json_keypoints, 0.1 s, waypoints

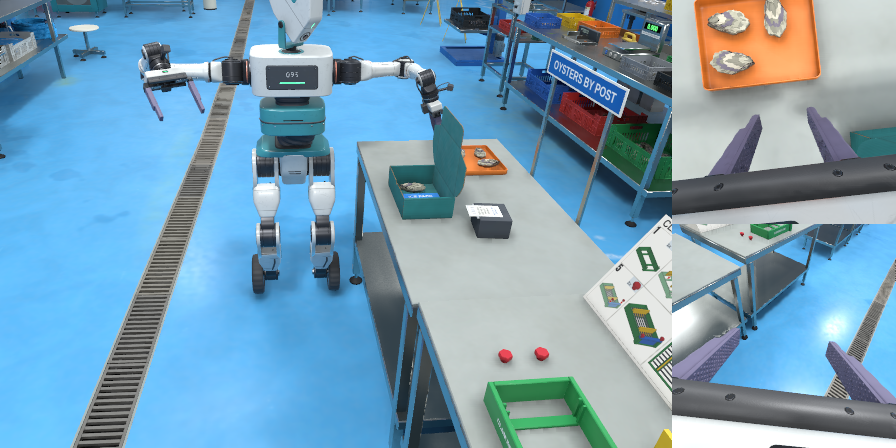R 515 -371 379, 71 40 -57, 49 -87 0, 128. L 187 613 146, 1 32 -95, 100 3 2, 67. Base. Camera 2205 -39 972, -85 9 -52, 10 100 2
{"right": {"points": [428.9, -419.0, 447.5, 478.7, -306.5, 378.6, 550.7, -435.8, 378.6]}, "left": {"points": [185.9, 573.7, 259.8, 231.1, 613.9, 147.3, 143.8, 611.2, 145.2]}, "base": [0.0, 0.0, 0.000]}

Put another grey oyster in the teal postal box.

{"right": {"points": [430.0, -419.2, 448.0, 478.6, -306.6, 378.6, 551.8, -435.2, 378.9]}, "left": {"points": [187.0, 628.4, 252.0, 229.5, 675.2, 141.0, 142.4, 668.0, 139.1]}, "base": [-0.1, 0.0, 0.000]}
